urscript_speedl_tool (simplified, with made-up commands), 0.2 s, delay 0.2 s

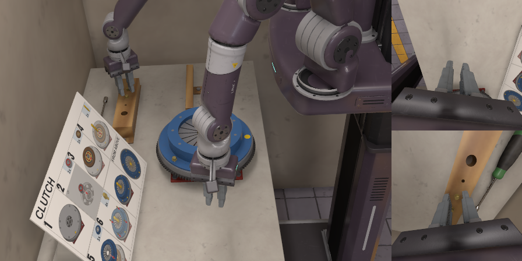R -274 933 1310, 0 100 -1, -87 0 -50, 24. L -4 868 777, 0 100 0, -97 0 25, 18. Base. Camera 1023, -4 65 76, 100 6 0

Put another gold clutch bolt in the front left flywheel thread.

right: speedl(in_tool([-0.008, -0.003, 0.053, 0.03, -0.04, 0.00]), a=5)
right: rq_move(190)
left: speedl(in_tool([0.000, 0.000, 0.000, 0.00, 0.00, 0.00]), a=5)
left: rq_move(206)
set_base([0.000, 0.000, 0.00])
